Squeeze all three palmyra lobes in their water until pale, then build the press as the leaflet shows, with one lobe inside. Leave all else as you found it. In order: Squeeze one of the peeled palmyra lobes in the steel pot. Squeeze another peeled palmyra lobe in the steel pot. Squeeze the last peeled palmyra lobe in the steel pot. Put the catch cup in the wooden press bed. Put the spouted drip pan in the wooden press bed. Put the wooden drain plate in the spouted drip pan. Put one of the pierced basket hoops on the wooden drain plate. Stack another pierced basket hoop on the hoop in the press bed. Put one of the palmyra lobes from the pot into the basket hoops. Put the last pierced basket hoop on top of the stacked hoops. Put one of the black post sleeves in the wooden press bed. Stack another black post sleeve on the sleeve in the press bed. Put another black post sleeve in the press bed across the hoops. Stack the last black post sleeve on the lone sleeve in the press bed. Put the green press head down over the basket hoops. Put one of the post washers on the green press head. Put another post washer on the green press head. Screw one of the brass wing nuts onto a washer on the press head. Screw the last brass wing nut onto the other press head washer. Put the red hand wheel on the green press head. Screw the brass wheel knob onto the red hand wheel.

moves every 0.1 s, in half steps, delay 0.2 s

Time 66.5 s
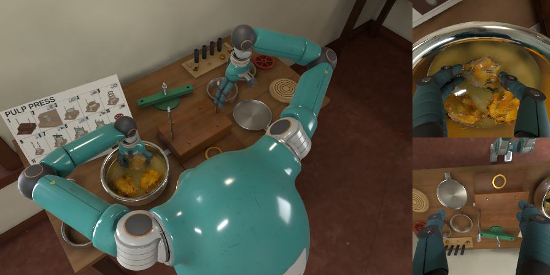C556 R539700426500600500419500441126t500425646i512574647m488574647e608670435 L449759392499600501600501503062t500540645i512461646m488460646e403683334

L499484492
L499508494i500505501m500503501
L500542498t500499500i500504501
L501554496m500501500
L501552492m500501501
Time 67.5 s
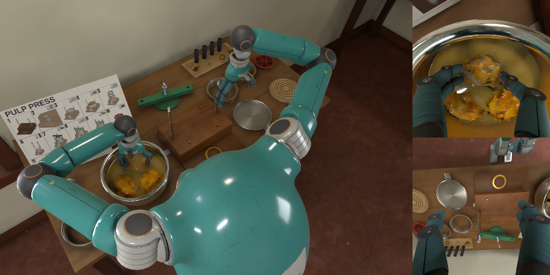C556 R539700427500600500419500441126t500425646i512574647m488574647e608670435 L448758391499600500600501503062t500540646i512462647m488461647e402683334

L501552492i500503501
L499514492
L499482492m500504501
L499508494t500497500i500505501
L499542496
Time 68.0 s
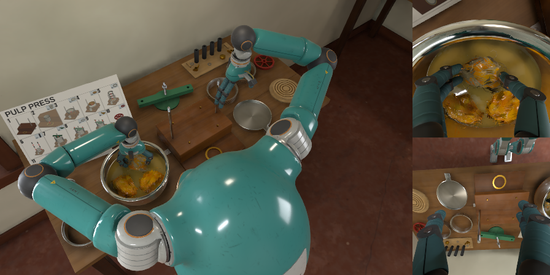C556 R539701427500600499419500441126t500425646i512574647m488574647e608670435 L449758391499600500600501503063t500540646i512461647m488460647e402682334

L501554496m500501500
L501552492
L499514492
L499482492m500504502
L499508494
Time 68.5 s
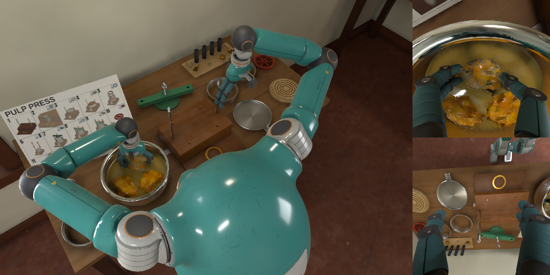C556 R539700426500600500419500441126t500425646i512574647m488574647e608670435 L449759391499600501600501503064t500540645i512460647m488459646e403683334

L499542496
L501554496m500501500
L501552494i500504499
L499514492i500505500
L499482492t500498501m500504501
